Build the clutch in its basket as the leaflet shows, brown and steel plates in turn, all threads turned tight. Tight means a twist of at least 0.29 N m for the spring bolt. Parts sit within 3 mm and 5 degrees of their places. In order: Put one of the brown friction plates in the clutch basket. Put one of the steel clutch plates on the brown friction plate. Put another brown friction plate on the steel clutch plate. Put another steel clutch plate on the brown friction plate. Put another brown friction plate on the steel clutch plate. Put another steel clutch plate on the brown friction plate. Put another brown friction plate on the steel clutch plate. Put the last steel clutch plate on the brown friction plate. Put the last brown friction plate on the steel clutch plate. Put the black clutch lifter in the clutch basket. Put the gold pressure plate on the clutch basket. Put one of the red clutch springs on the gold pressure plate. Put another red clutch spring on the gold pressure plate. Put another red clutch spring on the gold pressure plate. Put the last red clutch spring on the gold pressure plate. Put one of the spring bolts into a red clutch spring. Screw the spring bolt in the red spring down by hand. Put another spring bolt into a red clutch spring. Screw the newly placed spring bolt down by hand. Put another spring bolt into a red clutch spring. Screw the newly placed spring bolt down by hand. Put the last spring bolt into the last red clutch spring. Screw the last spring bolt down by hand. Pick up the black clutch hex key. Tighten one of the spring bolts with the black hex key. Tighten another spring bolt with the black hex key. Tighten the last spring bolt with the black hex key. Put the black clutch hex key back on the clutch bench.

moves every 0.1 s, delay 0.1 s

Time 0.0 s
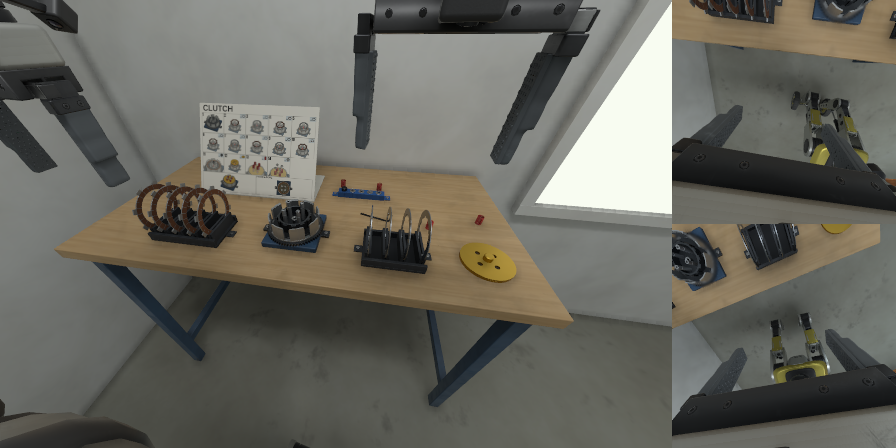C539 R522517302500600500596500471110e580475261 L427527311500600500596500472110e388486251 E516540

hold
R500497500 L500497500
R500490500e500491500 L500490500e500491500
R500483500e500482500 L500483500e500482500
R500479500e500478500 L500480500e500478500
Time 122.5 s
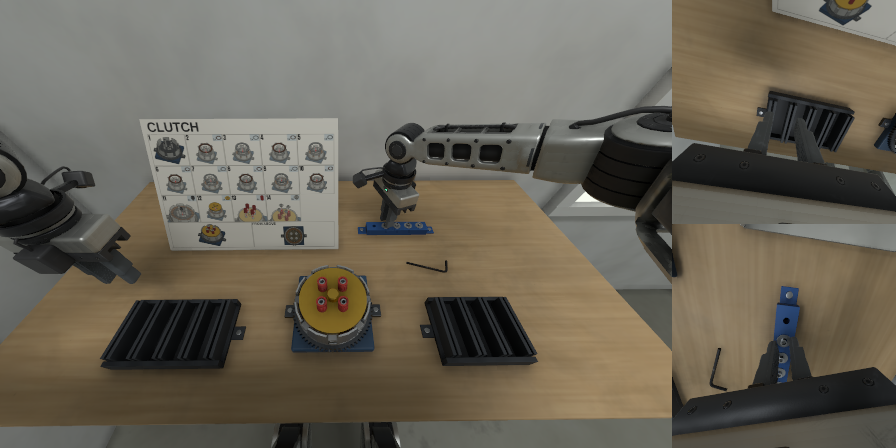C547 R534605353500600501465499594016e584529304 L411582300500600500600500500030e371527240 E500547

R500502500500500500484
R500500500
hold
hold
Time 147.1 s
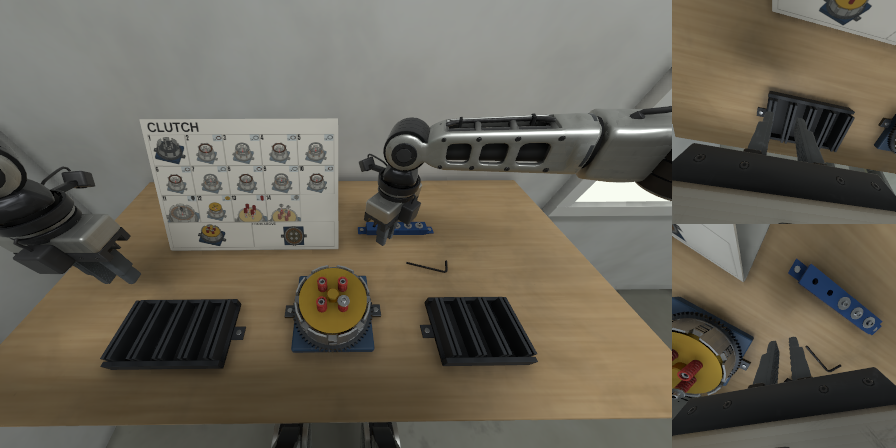C547 R529593332499600499562501579016e592524300 L411582300500600500600500500030e371527240 E500547

R523513536500448500500
R521513534500451499500e495507502
R518511530501458499500e492504504
R513508521501469500500
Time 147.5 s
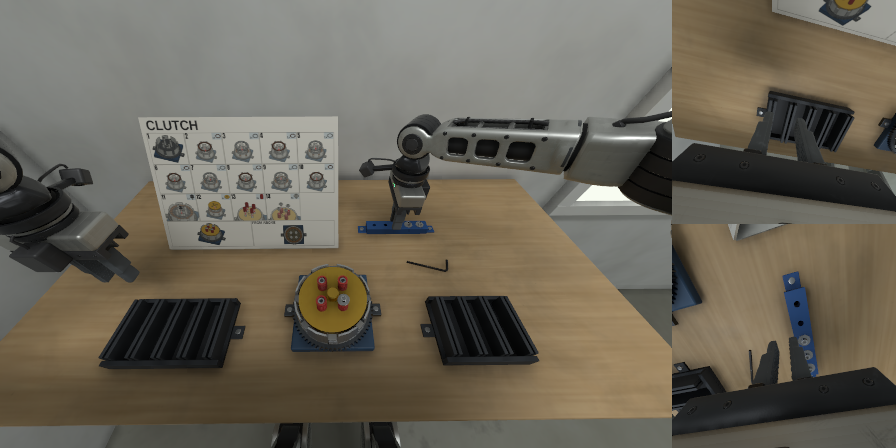C547 R538598347500600499492501600016e591528301 L411581300500600500600500500030e371527240 E500547

R506504510501484500500
hold
hold
R500500500500500500500
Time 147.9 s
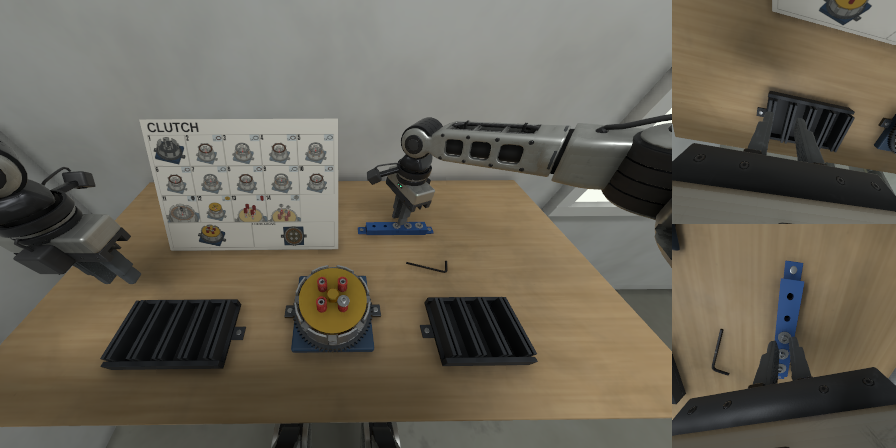C547 R542601353500600500465500594016e589530301 L411582300500600500600500500030e371527240 E500547

hold
hold
R500510500
R500518501500501500500
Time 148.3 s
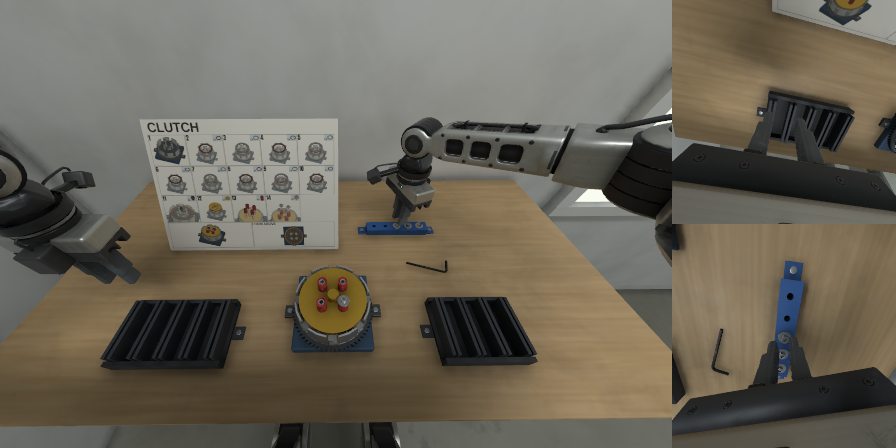C547 R542602353500600500465500594016e589531301 L411582300500600500600500500030e371527240 E500547

R500515501
R500505500500500500484
R500500500
hold
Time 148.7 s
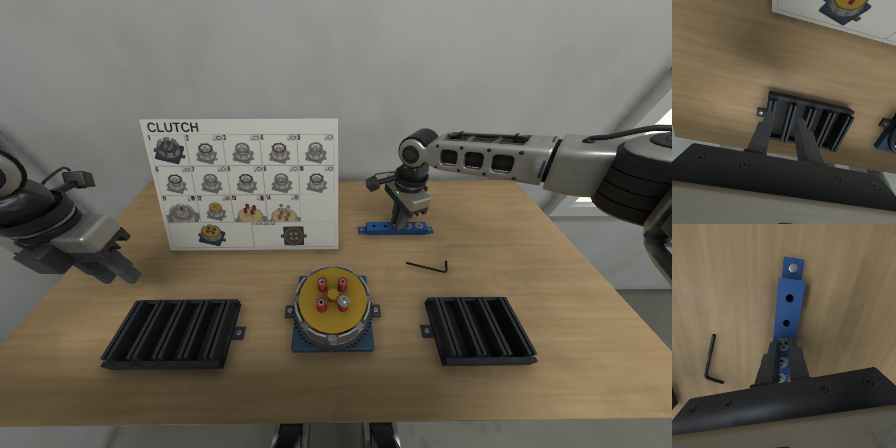C547 R542607353500600500465500594008e588533302 L411582300500600500600500500030e371527240 E500547

hold
R500498500
R500492500
R498484498500497500500
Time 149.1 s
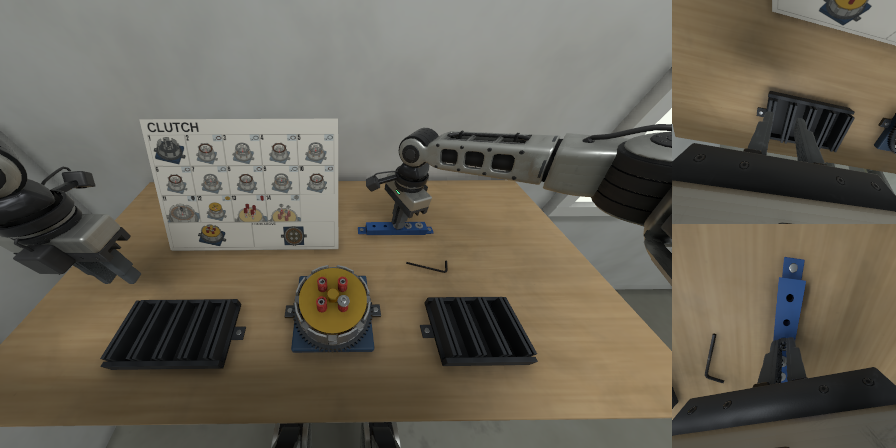C547 R542606353500600500465501594008e588533302 L411582300500600500600500500030e371527240 E500547

R488478488500478500500
R478476476500458500500e504485499
R471479468500448500500e501487500
R467484464500447500500e496491502
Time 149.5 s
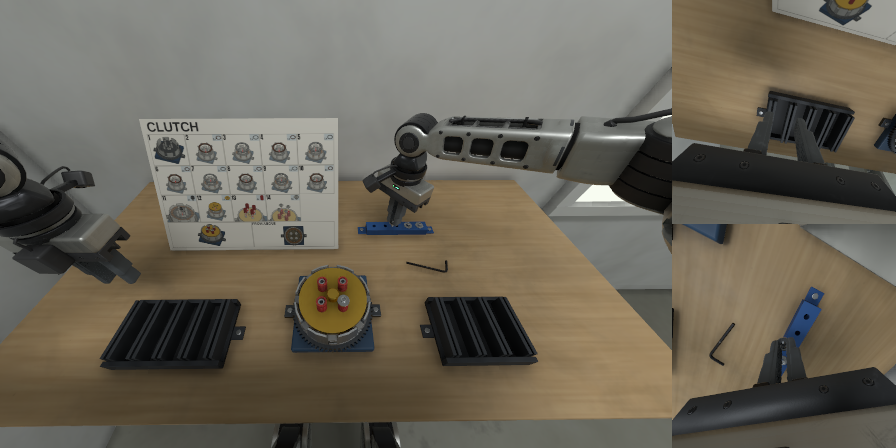C547 R534595344500600500424500565008e590526301 L411582300500600500600500500030e371527240 E500547

R465486463499447500500e491491504
R465487462499447500500e489493505
R465488462499447500500e486495506
R465487463500447500500e482494507
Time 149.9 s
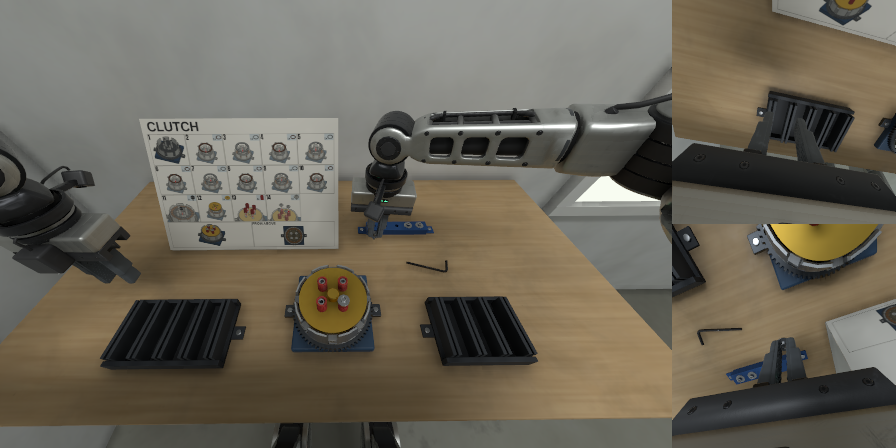C547 R521591330500600500400500501008e587524303 L411582300500600500600500500030e371527240 E500547

R465487463500446500500e480491507
R465487462500446500500
R466487462499447500500
R467488464499449500500
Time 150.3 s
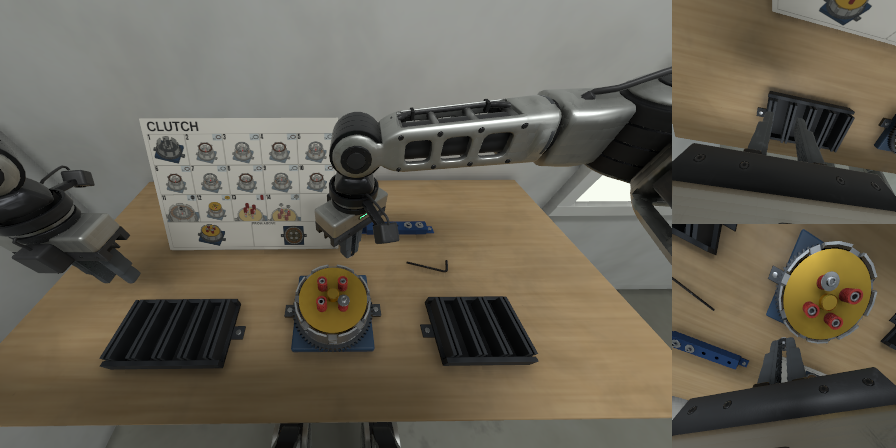C547 R506585314500600501430501429008e578521306 L411582300500600500600500500030e371527240 E500547

R472495470499460500500
R480502478500473500500
R490504488500487500500
hold
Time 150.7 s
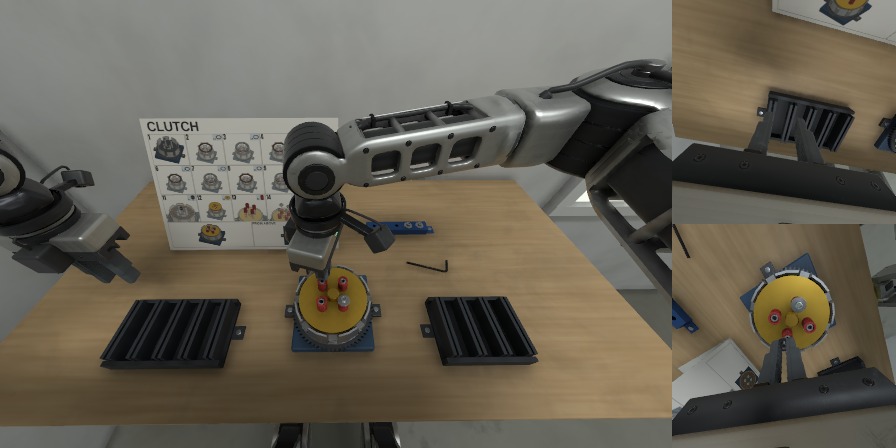C547 R495583302501600500475501403008e566521308 L411582300500600500600500500030e371527240 E500547

R500500500
hold
R500500501500500501500
R500501501e501498500
R500503500e499498500 Le500499500
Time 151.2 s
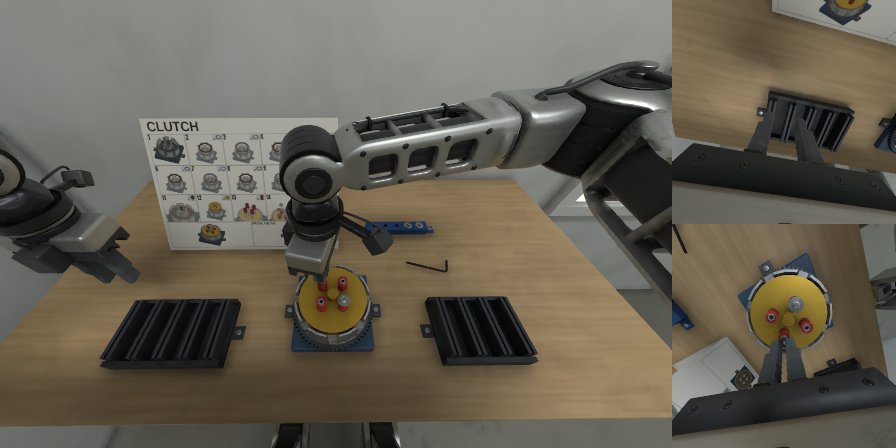C547 R495583302500600500475500403008e566521308 L411582300500600500600500500030e371527240 E500547

R500505500
R499506500
R500503500
hold
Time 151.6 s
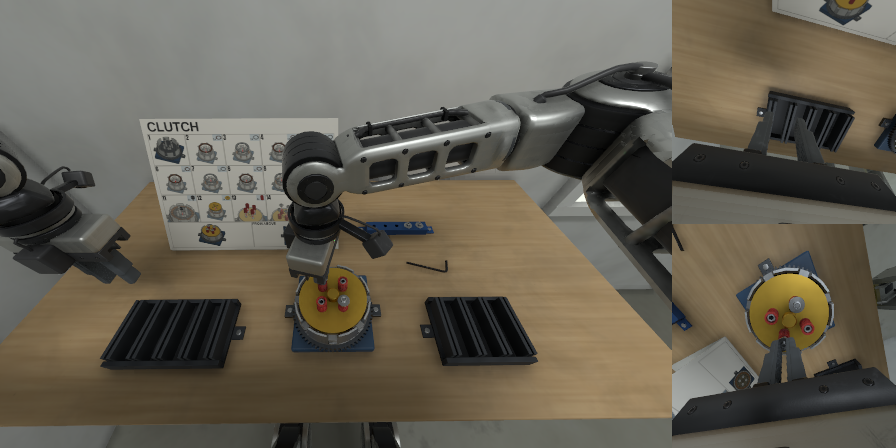C547 R495586302500600500475500403008e566522308 L411582300500600500600500500030e371527240 E500547

hold
R500503500
R500505500500503500500
R500504500500523500500
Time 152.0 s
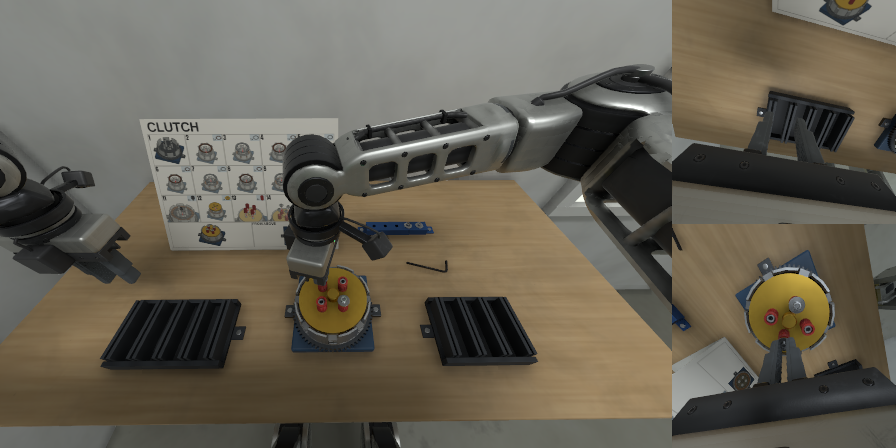C547 R495587302500600500475500403008e566522308 L411582300500600500600500500030e371527240 E500547

R500501500500545500500
R500500500500556500500e499498500
R500500500500558500500
R500500500500559500500
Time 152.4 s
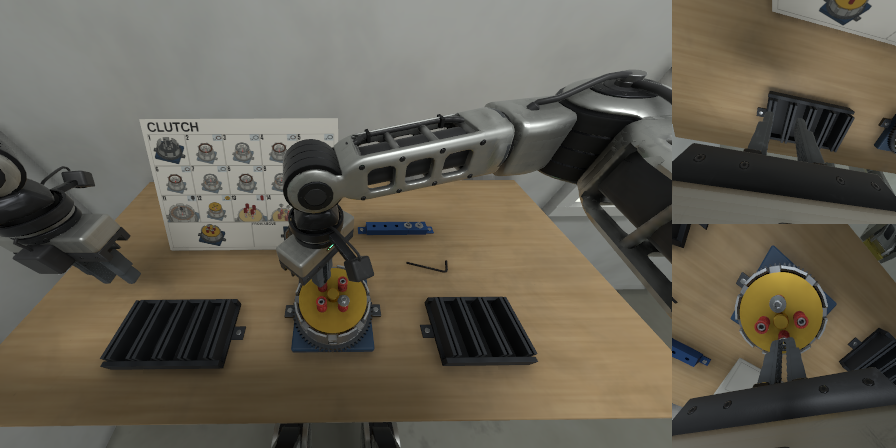C547 R495587302500600500422500438008e566522308 L411582300500600500600500500030e371527240 E500547

R500500500500559500500e499497500
R500500500500558500500
R500500500500558501500
R500500500500558501500
